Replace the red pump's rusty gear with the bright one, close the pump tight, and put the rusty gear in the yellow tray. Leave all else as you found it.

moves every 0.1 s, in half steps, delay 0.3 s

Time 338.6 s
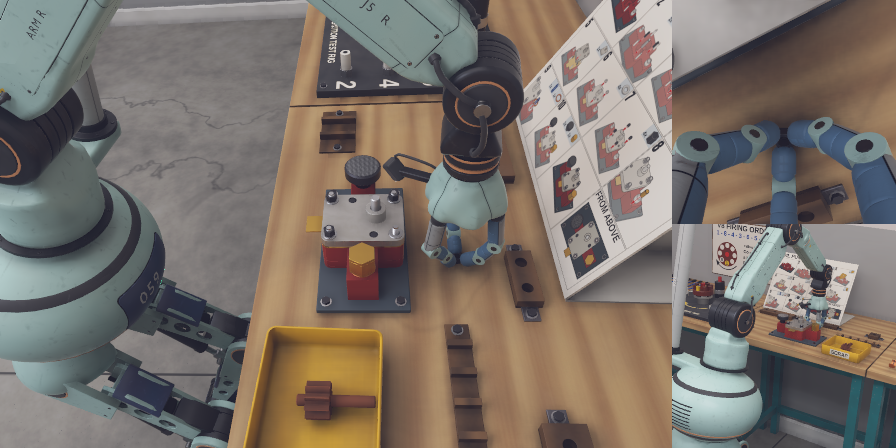C545 R532628364500600500584500554008t500488646i510506646m489506646e460516377

R479412499499428498500
R449428498500418500500
R428448497500418500500
R418478497500430500500
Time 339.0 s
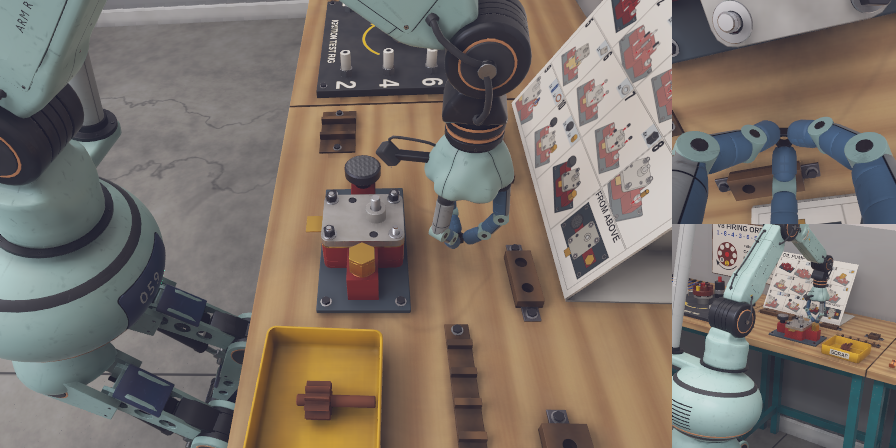C545 R531613364501600500560500580008t500488646i511506646m489506646e453509378

R431502497498444501500
R458518498498458501500
R480522498498472501500
hold
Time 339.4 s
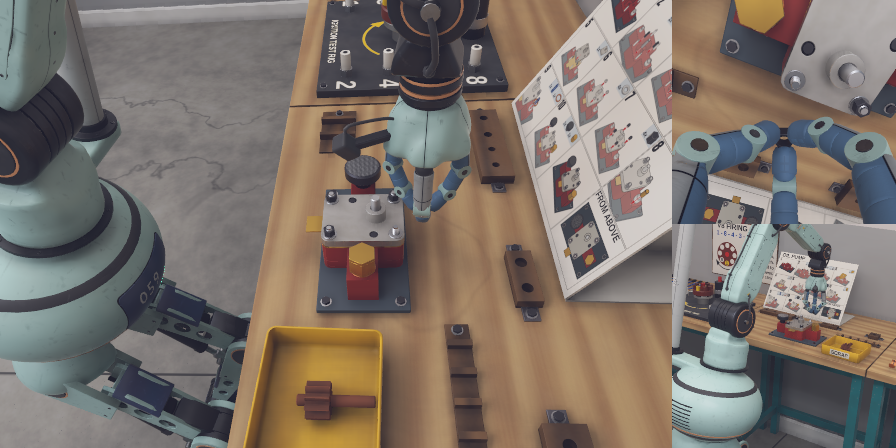C545 R516605364501600500508500600008t500488646i511506646m489506646e439500380

hold
Rm509494495
hold
hold
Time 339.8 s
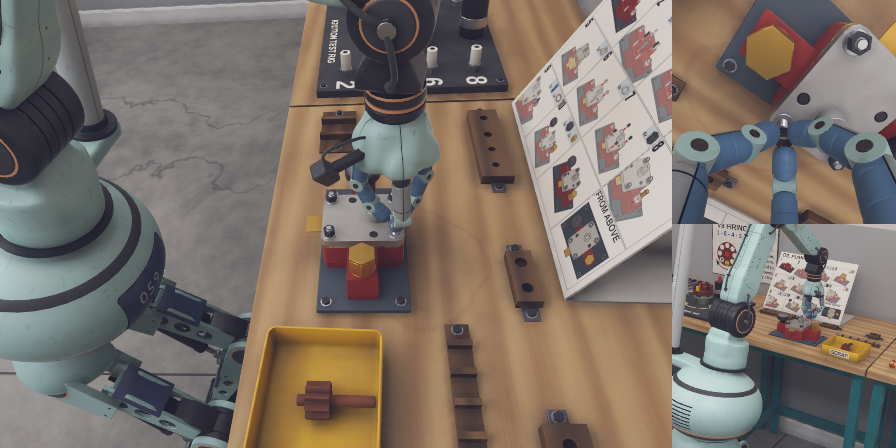C545 R511608363501600500490500600008t500488646i511506646m489506646e438500380

R502504499
R502506499
R501508502
R500508500
